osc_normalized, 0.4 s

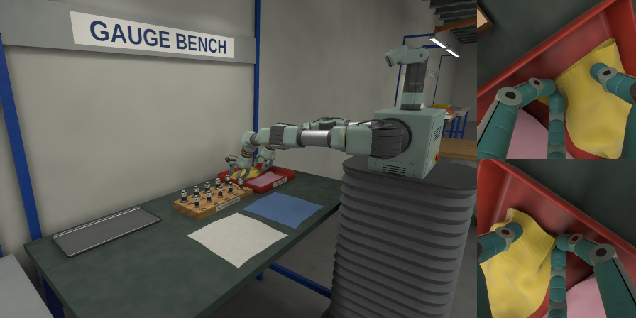R 752 -105 880, 36 0 -93, -93 -1 -36, 29, tips 0 -50 147, 12 1 147, -3 4 146. L 748 111 883, 38 -1 -93, 93 1 38, 31, tips 0 50 147, 9 -5 147, -9 -5 147. Base. Camera -192 1156 1372, 64 -72 -26, -75 -67 0

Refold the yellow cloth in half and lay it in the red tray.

[0.014, 0.012, -0.004, -0.002, 0.030, 0.000, 0.54, 0.000, 0.000, 0.000, -0.014, 0.013, 0.002, 0.004, 0.013, 0.006, 0.000, 0.000, 0.000, 0.000, 0.000, 0.000, 0.57, 0.000, 0.000, 0.000, 0.000, 0.000, 0.000, 0.000, 0.000, 0.000, 0.000, 0.000, 0.000]
